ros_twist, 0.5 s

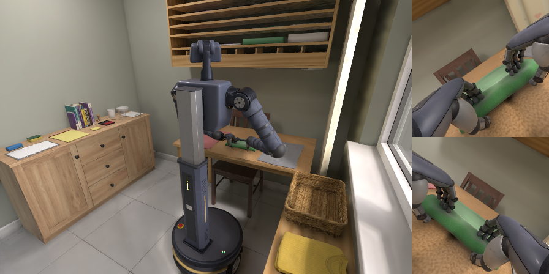R 465 -85 66, 35 25 -90, 87 27 41, 37, tips 16 21 125, 21 73 125, 4 72 125, -12 73 121, -28 75 110. L 451 42 66, 40 -16 -90, -91 7 -41, 37, tips 15 -20 125, 21 -73 126, 4 -73 125, -13 -74 121, -28 -76 109. Base. Camera -924 -710 788, 74 55 -39, 59 -81 -3

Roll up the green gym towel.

right_twist: {linear: {x: 0.018, y: 0.001, z: 0.003}, angular: {x: 0.04, y: -0.29, z: 0.00}}
right_gripper: {position: 0.017}
right_thumb: {thumb_x: -0.001, thumb_y: 0.020, thumb_z: 0.000}
right_index: {index_x: 0.000, index_y: -0.021, index_z: 0.000}
right_middle: {middle_x: 0.000, middle_y: -0.019, middle_z: 0.000}
right_ring: {ring_x: 0.000, ring_y: -0.017, ring_z: 0.000}
right_little: {little_x: 0.000, little_y: -0.017, little_z: 0.000}
left_twist: {linear: {x: 0.016, y: 0.005, z: -0.001}, angular: {x: 0.03, y: -0.28, z: 0.00}}
left_gripper: {position: 0.018}
left_thumb: {thumb_x: -0.001, thumb_y: -0.021, thumb_z: 0.000}
left_index: {index_x: 0.000, index_y: 0.022, index_z: 0.000}
left_middle: {middle_x: 0.000, middle_y: 0.020, middle_z: 0.000}
left_ring: {ring_x: 0.000, ring_y: 0.020, ring_z: 0.000}
left_little: {little_x: 0.000, little_y: 0.020, little_z: 0.000}
cmd_vel: {linear: {x: 0.000, y: 0.000}, angular: {z: 0.000}}
